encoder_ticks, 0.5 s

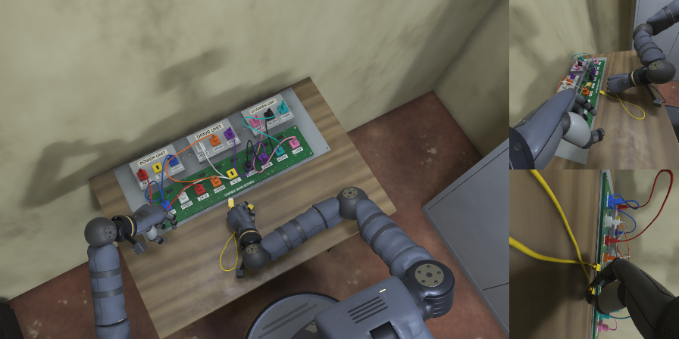R joints 59 5 -92 98 2 -105 39, 508 11 17, 38 -64 -67, 86 50 0, 2, tips 15 35 124, 16 60 126, 7 44 65, -9 41 57, -21 41 52. L joints 59 51 -40 85 106 -92 -23, 514 253 180, -34 -19 -92, -49 87 0, 16, tips 15 -25 124, 15 -69 125, 7 -44 74, -10 -40 66, -21 -39 60. Torso joints 662. Base. Camera 152 223 1489, 30 -19 -94, -47 -88 3
2718,2110,998,3168,2072,853,2490,2,15,35,124,16,60,126,7,44,65,-9,41,57,-21,41,52,2722,2634,1594,3019,3256,1007,1784,16,15,-25,124,15,-69,125,7,-44,74,-10,-40,66,-21,-39,60,662,0,0,2048

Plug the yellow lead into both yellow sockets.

2812,2104,1070,3235,2186,821,2358,0,17,50,118,19,41,119,7,45,62,-10,44,56,-21,42,50,2738,2588,1578,3025,3242,1004,1799,16,15,-26,124,15,-69,125,7,-44,74,-10,-40,66,-21,-40,59,662,0,0,2048
